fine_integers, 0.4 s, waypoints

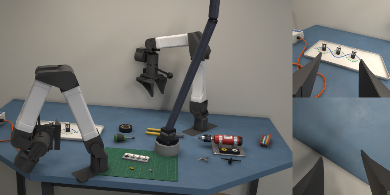R 300 -243 127, 0 -1 -100, -5 100 -1, 75. L 295 381 134, 81 -57 -10, -58 -81 -6, 75. Camera -878 1009 669, 67 -67 -31, -69 -72 5
30047,-24261,12672,838,-31401,164,7500,29497,38059,13384,19732,-6927,18206,7500

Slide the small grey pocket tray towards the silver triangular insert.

29819,-23859,12694,1199,-31397,176,7500,29632,37541,13726,19642,-7692,18265,7500
